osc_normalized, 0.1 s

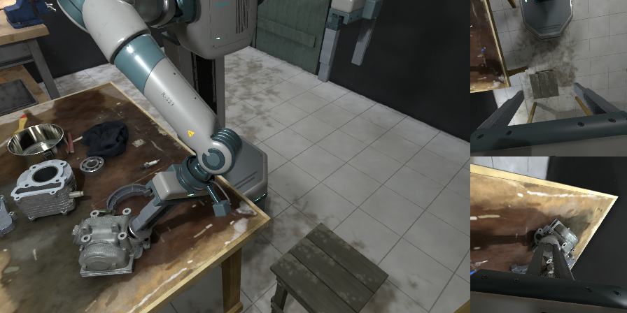R 540 -604 84, -38 -54 -75, 7 -83 56, 21. L 616 -72 310, 0 0 -100, 0 100 0, 128. Camera 968 -717 633, -56 49 -67, 65 76 1

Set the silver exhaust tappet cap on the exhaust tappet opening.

[-0.009, -0.012, -0.015, 0.000, 0.000, 0.000, 0.77, 0.000, 0.000, 0.000, 0.000, 0.000, 0.000, -1.00]
